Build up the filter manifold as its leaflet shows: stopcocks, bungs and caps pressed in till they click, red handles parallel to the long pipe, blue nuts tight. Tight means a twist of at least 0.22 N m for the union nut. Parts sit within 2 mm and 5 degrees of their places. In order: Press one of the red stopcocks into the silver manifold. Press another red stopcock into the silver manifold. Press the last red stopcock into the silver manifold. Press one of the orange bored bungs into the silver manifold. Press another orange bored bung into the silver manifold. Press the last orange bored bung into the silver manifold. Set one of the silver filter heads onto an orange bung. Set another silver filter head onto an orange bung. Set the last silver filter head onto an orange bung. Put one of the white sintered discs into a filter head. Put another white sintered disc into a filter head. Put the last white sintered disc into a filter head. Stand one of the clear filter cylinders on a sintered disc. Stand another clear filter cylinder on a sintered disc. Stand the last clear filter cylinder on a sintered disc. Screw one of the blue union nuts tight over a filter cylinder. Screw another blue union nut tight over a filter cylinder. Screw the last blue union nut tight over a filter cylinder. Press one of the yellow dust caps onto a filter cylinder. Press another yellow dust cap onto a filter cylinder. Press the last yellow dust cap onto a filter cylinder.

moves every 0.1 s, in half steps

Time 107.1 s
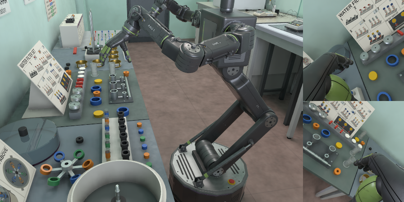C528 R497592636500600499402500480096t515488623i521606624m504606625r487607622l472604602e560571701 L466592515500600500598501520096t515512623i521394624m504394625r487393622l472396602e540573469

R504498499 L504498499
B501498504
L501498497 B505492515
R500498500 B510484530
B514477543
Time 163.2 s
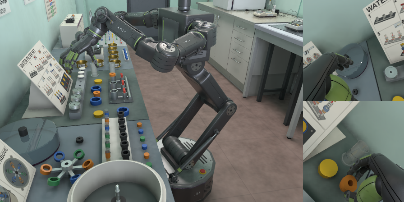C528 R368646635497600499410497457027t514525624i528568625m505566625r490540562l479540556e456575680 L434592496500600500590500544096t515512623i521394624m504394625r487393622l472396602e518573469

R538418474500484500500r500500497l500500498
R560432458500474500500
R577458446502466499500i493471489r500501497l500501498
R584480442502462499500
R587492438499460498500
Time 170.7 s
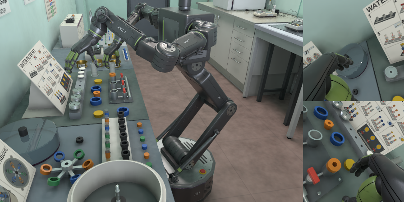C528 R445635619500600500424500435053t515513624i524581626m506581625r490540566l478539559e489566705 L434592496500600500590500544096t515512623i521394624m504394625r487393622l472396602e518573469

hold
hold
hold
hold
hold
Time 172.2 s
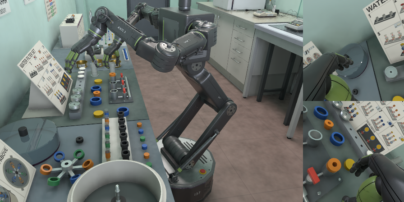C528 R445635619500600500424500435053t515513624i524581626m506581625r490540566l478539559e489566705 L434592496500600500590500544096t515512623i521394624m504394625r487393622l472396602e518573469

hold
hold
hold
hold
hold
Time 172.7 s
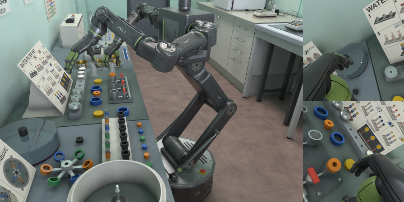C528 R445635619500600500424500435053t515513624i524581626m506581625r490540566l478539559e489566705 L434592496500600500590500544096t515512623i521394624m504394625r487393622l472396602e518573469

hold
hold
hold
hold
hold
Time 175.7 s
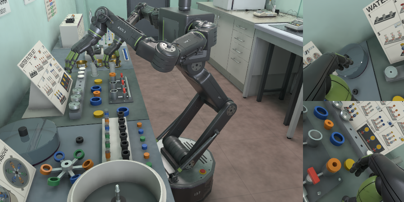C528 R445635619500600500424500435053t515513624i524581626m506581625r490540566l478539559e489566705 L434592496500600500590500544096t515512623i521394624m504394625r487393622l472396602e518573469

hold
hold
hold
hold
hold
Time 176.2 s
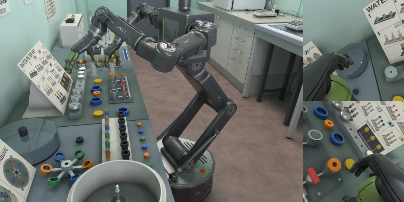C528 R445635619500600500424500435053t515513624i524581626m506581625r490540566l478539559e489566705 L434592496500600500590500544096t515512623i521394624m504394625r487393622l472396602e518573469

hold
R513486514500488500500
R527474529500474500500
R537464540500464500500
R541458545500458500500e584470518
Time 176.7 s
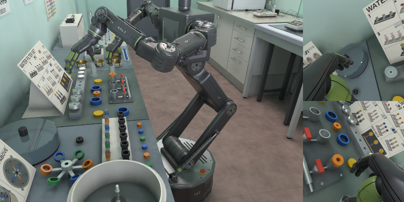C528 R449631625500600500436500423053t515513624i524581626m506581625r490540566l478539559e500562708 L434592496500600500590500544096t515512623i521394624m504394625r487393622l472396602e518573469

R544454548500454500500e587474512
R545452550500452500500e580484504
R545452552501450497500e571494503
R549450555499448498500e566510501
R551448556499446498500
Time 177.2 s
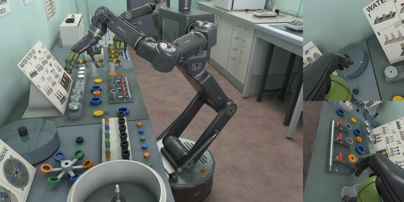C528 R461618640499600500476500403053t515513624i524581626m506581625r490540566l478539559e522559710 L434592496500600500590500544096t515512623i521394624m504394625r487393622l472396602e517573469

R552448554499446498500
R546456548499454498500
R534466537501464497500
R523478524501476497500
R510490511
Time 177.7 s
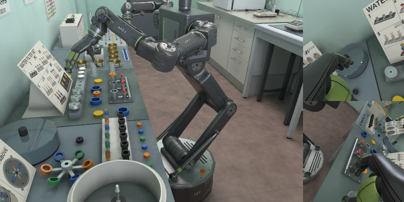C528 R471608651499600499513499401053t515513624i524581626m506581625r490540566l478539559e531561709 L434592496500600500590500544096t515512623i521394624m504394625r487393622l472396602e518573469

hold
hold
hold
R507500521502504499500
R514500548502510499500
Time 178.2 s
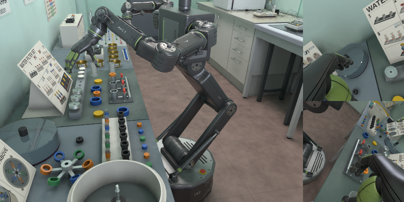C528 R471608652500600500514500401053t515513624i524581626m506581625r490540566l478539559e532561709 L434592496500600500590500544096t515512623i521394624m504394625r487393622l472396602e518573469

R521500573500514500500
R524502587500518500500
R527504597500520500500
R526504599500520500500
R525502597502518499500
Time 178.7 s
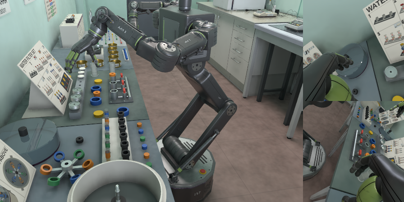C528 R476609675500600499498499400053t515513624i524581626m506581625r490540566l478539559e548561704 L434592496500600500590500544096t515512623i521394624m504394625r487393622l472396602e518573469

R525504597502518499500
R524510595502520499500
R526518593502522499500
R527528592502522499500
R528538588502522499500
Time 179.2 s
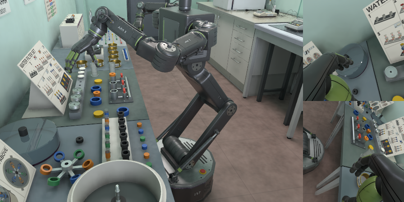C528 R484614705500600499476499403053t515513624i524581626m506581625r490540566l478539559e554563702 L434592496500600500590501544096t515512623i521394624m504394625r487393622l472396602e518573469

R527548579502524499500
R527558573502524499500
R528564569502522499500
R527568565502522499500
R528568562502522499500
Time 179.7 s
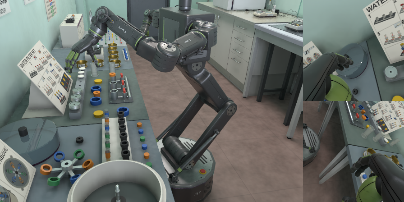C528 R491631726500600499455499411053t515513624i524581626m506581625r490540566l478539559e554571702 L434592496500600500590501544096t515512623i521394624m504394625r487393622l472396602e518573469

R524562557502520499500
R519550544503518501500
R515536531503512501500
R507516514502506499500
R501502504
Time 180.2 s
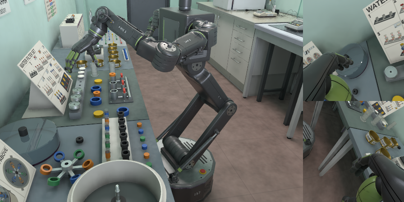C528 R496643738500600500443500418053t515513624i524581626m506581625r490540566l478539559e551579703 L434592496500600500590501544096t515512623i521394624m504394625r487393622l472396602e518573469

hold
hold
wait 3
R497496497
hold
hold
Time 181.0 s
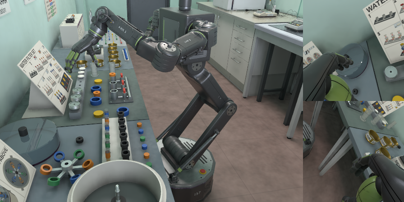C528 R496643738500600500443500418053t515513624i524581626m506581625r490540566l478539559e550578703 L434592496500600500590501544096t515512623i521394624m504394625r487393622l472396602e518573469

hold
R510510499499490498500
R522524501500480494500
R528536503501472491500
R535544505501464489500
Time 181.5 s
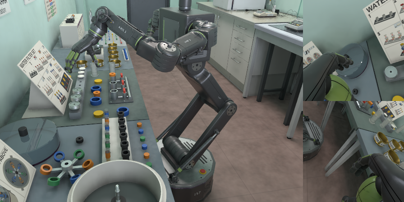C528 R500648738504600501455502411053t515513624i524581626m506581625r490540566l478539559e547580704 L434592496500600500590501544096t515512623i521394624m504394625r487393622l472396602e518573469

R539548503500460487500
R539548503502460487500
R541550503502460487500
R541548503502460487500
R540548505502460487500
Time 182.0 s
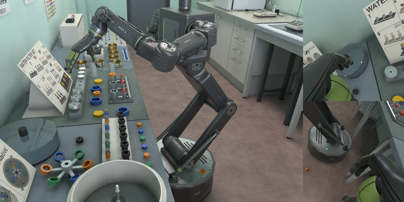C528 R510661740514599504488506401053t515513624i524581626m506581625r490540566l478539559e538585706 L434592496500600500590501544096t515512623i521394624m504394625r487393622l472396602e518573469

R539550503500460487500
R541550503500460487500
R541548503502460489500
R541548503502460489500
R541548503500460487500e492538488
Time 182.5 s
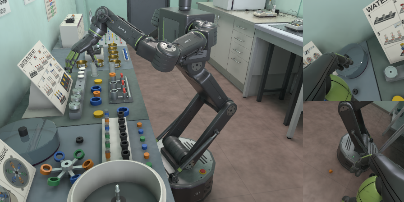C528 R523677742523597513531505405053t515513624i524581626m506581625r490540566l478539559e533591705 L434592496500600500590501544096t515512623i521394624m504394625r487393622l472396602e518573469

R541550503500460487500e497546484
R541552503502460487500e500542481
R541548503502462489500e504540482
R538544500501466489500e507540478
R530536500501472491500e505530484
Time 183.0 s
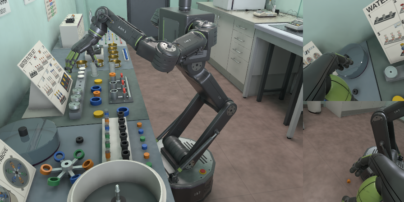C528 R535691744527594522564500423053t515513624i524581626m506581625r490540566l478539559e533603700 L434592496500600500590501544096t515512623i521394624m504394625r487393622l472396602e518573469

R520522502502480493500
R512512498501488496500
hold
hold
R500496500
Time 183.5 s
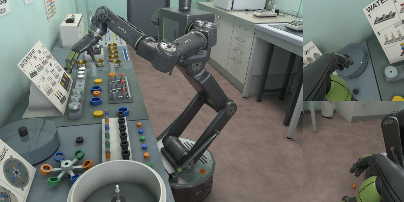C528 R538694744528593526571498430053t515513624i524581626m506581625r490540566l478539559e534605699 L434592496500600500590501544096t515512623i521394624m504394625r487393622l472396602e518573469

B499501500
B494507500
B483517500
R505494496501500502500 B473527500
B466534501
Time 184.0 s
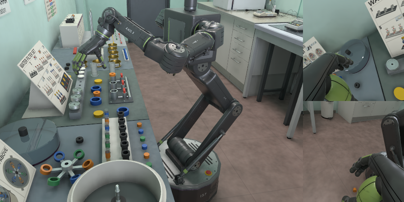C528 R548694740528593525571498430053t515513624i524581626m506581625r490540566l478539559e543604696 L445592492500600499590500544096t515512623i521394624m504394625r487393622l472396602e527573466

B464537501
B468533500
B476525500
B487514500
B494504501
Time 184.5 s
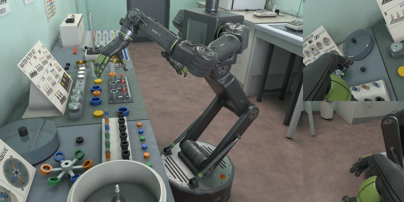C528 R567694733527593526571499430053t515513624i524581626m506581625r490540566l478539559e563605688 L465591484499600500590501544096t515512623i521394624m504394625r487393622l472396602e547573459

B491500505
B481502510
B470505515
B460507519
B452507523
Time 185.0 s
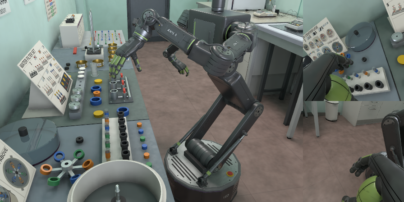C528 R573694737526593527575498434053t515513624i524581626m506581625r490540566l478539559e570605692 L484592483500600500587501549096t515512623i521394624m504394625r487393622l472396602e565573461

B447508526
B443508528
B440508530
B439508530
B441509529
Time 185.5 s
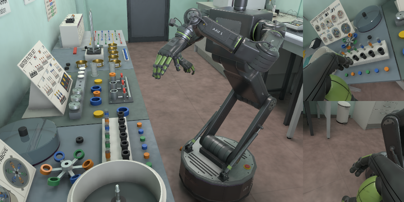C528 R585694747523593530582498442053t515513624i524581626m506581625r490540566l478539559e588605700 L525592485500600499581501558096t515512623i521394624m504394625r487393622l472396602e607573471

B444508528
B449507526
B456506522
B464506518
B472505513
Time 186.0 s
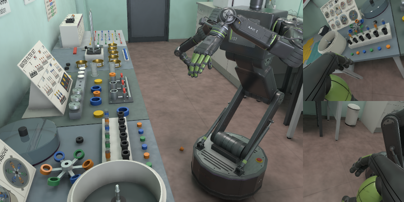C528 R595694755520593531586498450053t515513624i524581626m506581625r490540566l478539559e601605709 L557591488500600499576501565096t515512623i521394624m504394625r487393622l472396602e642573483

B483503508
hold
hold
R497498497
hold
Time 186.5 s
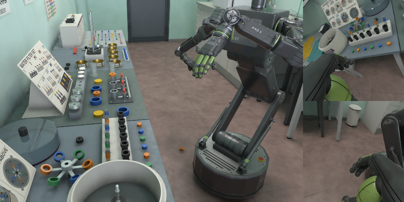C528 R595694755520593532587498450053t515513624i524581626m506581625r490540566l478539559e603605711 L559592488500600500575500566096t515512623i521394624m504394625r487393622l472396602e647573485

hold
hold
hold
hold
hold
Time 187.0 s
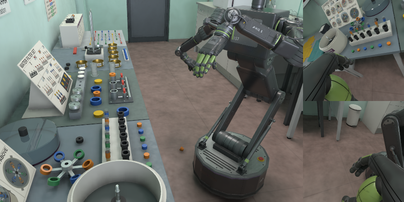C528 R596694755520593532587498450053t515513624i524581626m506581625r490540566l478539559e604605711 L560592489500600499575501566096t515512623i521394624m504394625r487393622l472396602e647573485

hold
R500496500
R499492503503500501500
R495488504503502503500
R492486507503502503500
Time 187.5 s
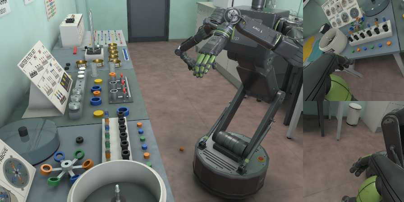C528 R595693756519592533586500450053t515513624i524581626m506581625r490540566l478539559e604604711 L560592489500600499575501566096t515512623i521394624m504394625r487393622l472396602e647573485

R490482508506502504500
R487478511506504504500e497478510
R485474512506504504500e493474511
R480470511506504506500e498474511
R479468512507504508500e499472511
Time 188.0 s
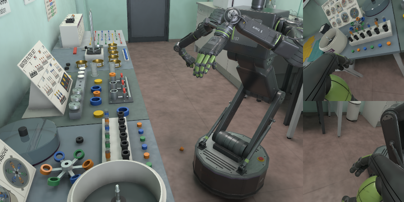C528 R590687759516591537585506447053t515513624i524581626m506581625r490540566l478539559e604598714 L560592489500600499575501566096t515512623i521394624m504394625r487393622l472396602e647573485

R479466512509504508500e496470512
R474462509509506508500e494466513
R470460506509506508500e492464513
R470460504509504508500e491460511
R465458502508504510500e489456510
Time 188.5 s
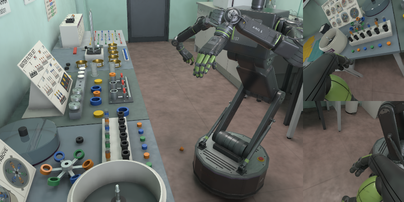C528 R582677762511589545581518444053t515513624i524581626m506581625r490540566l478539559e602588717 L560592489500600499575501566096t515512623i521394624m504394625r487393622l472396602e647573485

R465456495507506508500e486456509
R464458487506506506500e484456508
R462460481506506506500e483456506
R462460475506506506500e480454505
R466462467504508505500e475450502
